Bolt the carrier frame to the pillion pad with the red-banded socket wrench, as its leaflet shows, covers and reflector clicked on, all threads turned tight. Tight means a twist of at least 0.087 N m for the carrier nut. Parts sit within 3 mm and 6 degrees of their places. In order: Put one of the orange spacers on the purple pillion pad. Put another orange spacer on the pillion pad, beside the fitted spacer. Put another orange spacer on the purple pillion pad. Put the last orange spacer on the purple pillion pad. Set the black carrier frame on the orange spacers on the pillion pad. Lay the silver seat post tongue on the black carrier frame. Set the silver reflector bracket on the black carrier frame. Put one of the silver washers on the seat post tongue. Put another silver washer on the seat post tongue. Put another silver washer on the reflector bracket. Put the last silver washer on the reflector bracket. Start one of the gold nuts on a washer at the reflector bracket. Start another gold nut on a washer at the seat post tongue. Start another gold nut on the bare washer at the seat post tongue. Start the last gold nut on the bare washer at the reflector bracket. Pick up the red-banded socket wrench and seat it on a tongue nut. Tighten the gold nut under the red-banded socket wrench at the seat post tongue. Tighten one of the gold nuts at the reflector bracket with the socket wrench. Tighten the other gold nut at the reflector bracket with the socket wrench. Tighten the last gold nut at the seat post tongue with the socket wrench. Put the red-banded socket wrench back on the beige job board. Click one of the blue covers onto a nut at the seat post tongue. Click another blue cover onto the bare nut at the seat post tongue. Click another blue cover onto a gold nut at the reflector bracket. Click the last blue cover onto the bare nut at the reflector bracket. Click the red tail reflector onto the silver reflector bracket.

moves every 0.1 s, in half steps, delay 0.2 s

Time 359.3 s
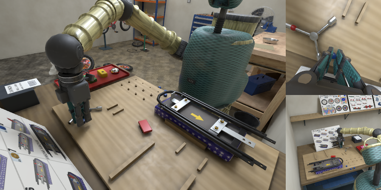C534 R452590345500600500577500436013e473516462

R587476496e524468503
R598480495500504498500e526470500
R602482496e529468496
R602480494500502500500e531468494
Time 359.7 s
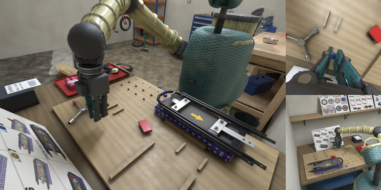C534 R469584344500600500576500435013e479508462

R602480494500502500500e533470493
R602482496500502498500e536470491
R602482496500502498500e538470489
R602482496500504500500e540472487
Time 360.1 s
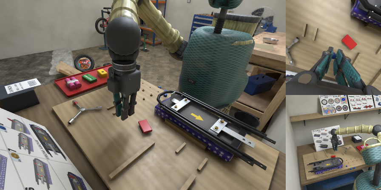C534 R489580343500600500575500434013e486501461

R602484494e540474485
R602486494500502498500e541476483
R602490496500504498500e543478482
R604496496e545480480
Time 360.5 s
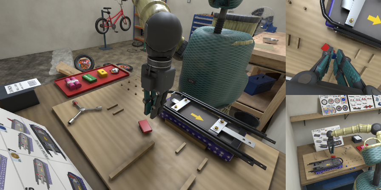C534 R514576342500600500574500432013e495494459

R602496494500502500500e545482478
R600496496e545484478
R595498497500502498500
R587498496500504498500
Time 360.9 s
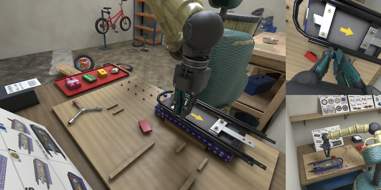C534 R537575341500600500572500431013e506489454

R579498495
R569500496e531494482
R559502498e524498485
R547506498500502500500
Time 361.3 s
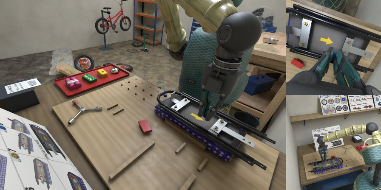C534 R556574340500600500571500429013e516486450

R536508499
R528508500
R518508499
R508504499
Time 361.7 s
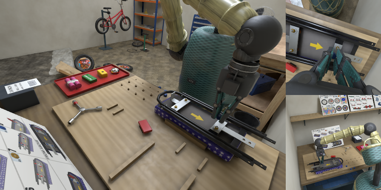C534 R566576340500600500570500429013e522485447

R502502500
hold
hold
R505502505
